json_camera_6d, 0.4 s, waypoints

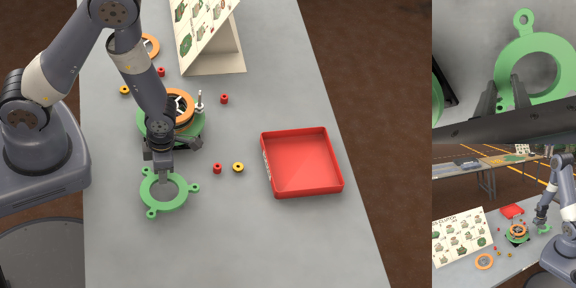R -134 75 1794, -4 64 77, 15 76 -63, 25. Base. Camera 2277, 5 -64 -77
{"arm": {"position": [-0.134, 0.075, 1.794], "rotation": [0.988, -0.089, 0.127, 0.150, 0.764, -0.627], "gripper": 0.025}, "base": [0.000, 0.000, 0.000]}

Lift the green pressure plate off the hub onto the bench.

{"arm": {"position": [-0.136, 0.093, 1.814], "rotation": [0.988, -0.087, 0.127, 0.149, 0.758, -0.636], "gripper": 0.000}, "base": [0.000, 0.000, 0.000]}
